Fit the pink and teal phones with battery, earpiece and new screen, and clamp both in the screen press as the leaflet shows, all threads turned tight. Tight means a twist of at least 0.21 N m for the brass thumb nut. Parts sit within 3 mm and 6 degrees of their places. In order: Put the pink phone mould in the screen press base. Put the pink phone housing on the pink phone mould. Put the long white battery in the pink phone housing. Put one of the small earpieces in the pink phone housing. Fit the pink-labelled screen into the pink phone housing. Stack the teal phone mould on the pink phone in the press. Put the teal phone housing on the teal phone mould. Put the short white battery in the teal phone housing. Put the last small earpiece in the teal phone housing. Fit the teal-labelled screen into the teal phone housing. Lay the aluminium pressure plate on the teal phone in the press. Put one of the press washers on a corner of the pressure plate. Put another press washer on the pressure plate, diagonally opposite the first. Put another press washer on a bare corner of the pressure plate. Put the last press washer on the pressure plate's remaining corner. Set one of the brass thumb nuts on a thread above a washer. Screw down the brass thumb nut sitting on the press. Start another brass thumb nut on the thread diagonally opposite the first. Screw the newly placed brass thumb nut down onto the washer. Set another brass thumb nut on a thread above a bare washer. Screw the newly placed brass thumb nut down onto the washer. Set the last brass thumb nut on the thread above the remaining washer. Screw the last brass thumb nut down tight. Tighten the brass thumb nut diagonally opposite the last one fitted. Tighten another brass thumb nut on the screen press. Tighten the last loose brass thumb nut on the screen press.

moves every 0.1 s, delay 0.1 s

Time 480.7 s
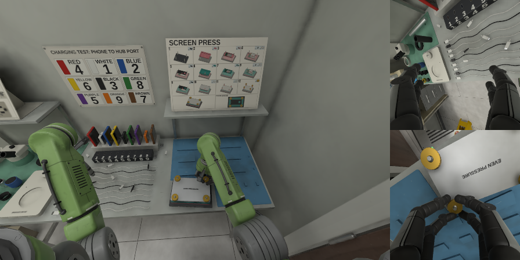C543 R513663338500600499417501555006t518485647i518507644m482514647r482495643e539610266 L377624328454586521581550471126t518574647i518426646m482426646r482574647e439612259

R500498498500517500500
hold
R500498499
hold
hold
Re500513501
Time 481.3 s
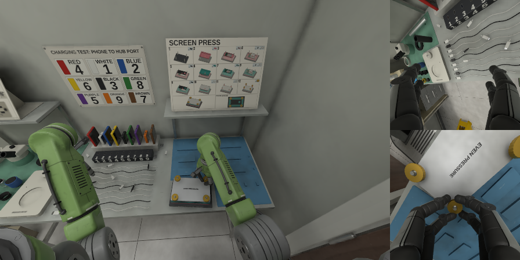C543 R513663338500600499431501573006t518485647i518507644m482514647r482495643e539609266 L377624328454586521581550471126t518574647i518426646m482426646r482574647e439612259

Re500513501
hold
R500498498500504500500
R500498498500521500500
R500498498501537500500
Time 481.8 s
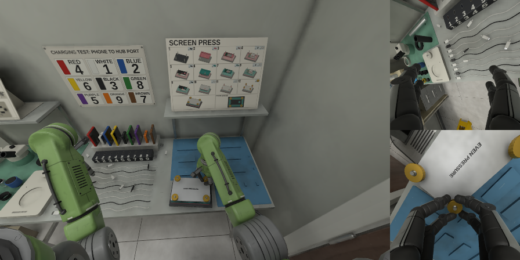C543 R513663338500600499435501576006t518485647i518507644m482514647r482495643e539611266 L377624328454586521581550471126t518574647i518426646m482426646r482574647e439612259

R500498498501532500500
R500498499500517500500
R500498499
R500498499500502501500
Rr500501499
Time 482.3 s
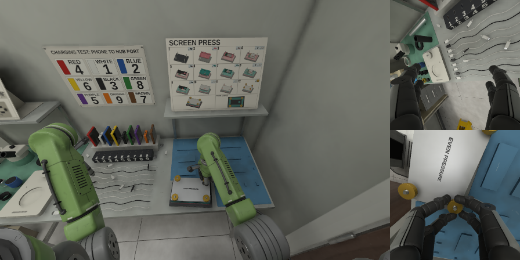C543 R513663338500600499466501594005t518485647i518506643m482514647r482496643e539609266 L377624328454586521581550471126t518574647i518426646m482426646r482574647e439612259

hold
R500498499500503500500
R500498498500515500500e499504501 Le500499501
R500498498500526500500e499508501 Le500498500
R500498498500523500500
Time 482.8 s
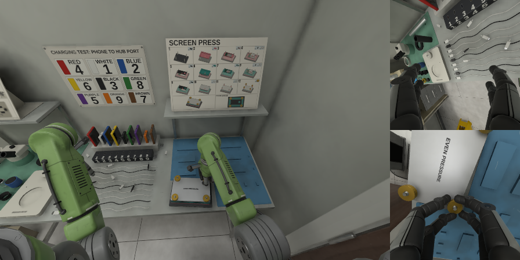C543 R513663338500600499479500598005t518485647i518506643m482514647r482496643e539610266 L377624328454586521582550471126t518574647i518426646m482426646r482574647e439611259

R500498499500513500500e499504501
R500498499501506500500
hold
R500498499500501500500
hold
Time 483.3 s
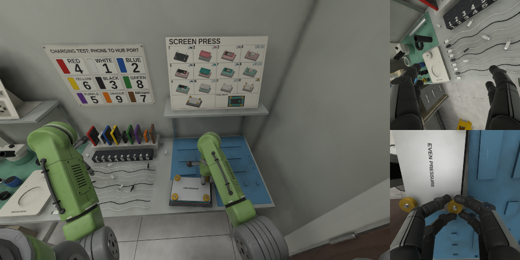C543 R513662338500600500496500600005t518485647i518506643m482514647r482496643e539611266 L377623328454586521581550471126t518574647i518426646m482426646r482574647e439611259

hold
R500498498500515500500e500503501 Le500499501
R500498498500527500500
R500498499500523500500
R500498499500513500500e500502501 Le500499501
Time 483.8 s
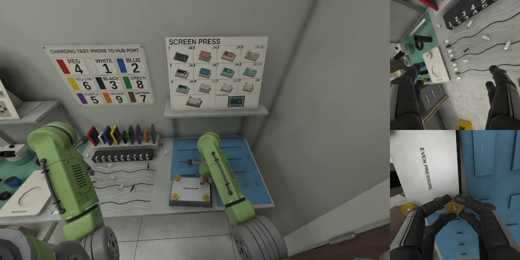C543 R513662338500600500518500598005t518485647i518506643m482514647r482496643e539611266 L377624328454586521581550471126t518574647i518426646m482426646r482574647e439611259

R500498499500506500500
hold
hold
hold
R500498499501510500500
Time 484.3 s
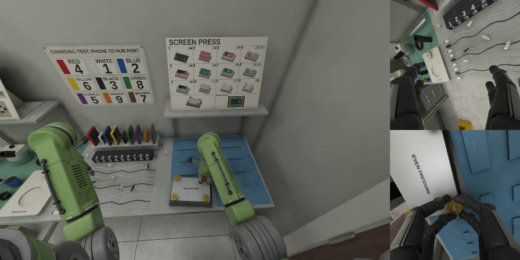C543 R513663338500600499525501597005t518485647i518506643m482514647r482496643e539613267 L377624328454586521581550471126t518574647i518426646m482426646r482574647e439611259

R500498499501517500500
R500498498500516501500e500502501 Le500499501
R500498499500511501500
hold
hold
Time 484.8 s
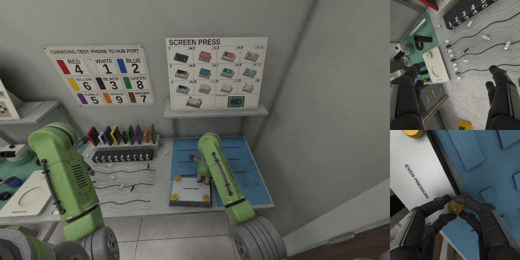C543 R513663338500600500544500590005t518485647i518506643m482514647r482496642e539613266 L377624328454586521581550471126t518574647i518426646m482426646r482574647e439611259

R500498499500510500500
R500498499500517500500
R500497499500516500500
R500497499500510500500i500501500
R500497499501506500500i500502501r500498500
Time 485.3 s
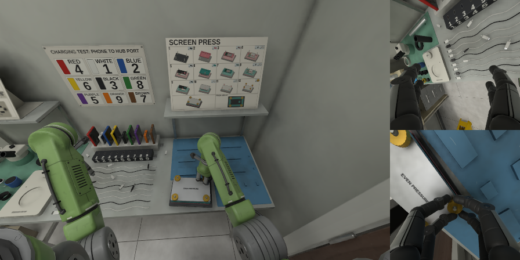C543 R513663338500600499559501581003t518485647i518504643m482514647r482497642e539612266 L377624328454586521581550471126t518574647i518426646m482426646r482574647e439611259

hold
hold
R500497499500500501500
R500497499500498501500
R500497499500497500500
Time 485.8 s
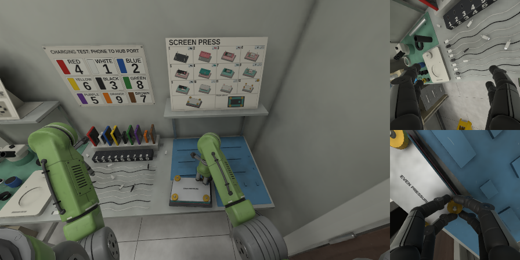C543 R513663338500600499558501581003t518485647i518504643m482514647r482497642e539612266 L377624328454586521581550471126t518574647i518426646m482426646r482574647e439611259

R500497499501497500500
hold
hold
Rt500494500i500509502m500507500r500491502
Ri500507500r500493500
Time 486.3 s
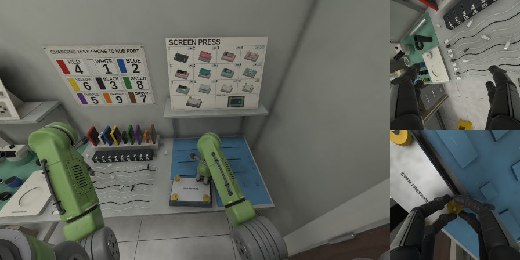C543 R513663338500600500556500583005t518484647i518505643m482515647r482496642e539612266 L377624328454586521581550471126t518574647i518426646m482426646r482574647e439611259

Ri500506499r500494499
Ri500507500
Ri500509502r500493501
R500496499500501500500t500498500i500511504r500491502
Ri500512505r500490504
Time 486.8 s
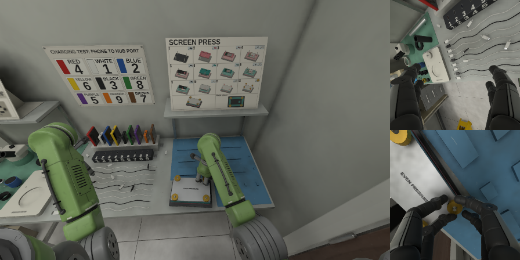C543 R513663338500600500556500583017t518479646i518512643m482521647r482493641e539612266 L377624328454586521581550471126t518574647i518426646m482426646r482574647e439611259

R499498498t500499500i500509502r500489504
Rt500501500r500488504
Ri500504500r500489502
Ri500502501r500493501
Rr500498501
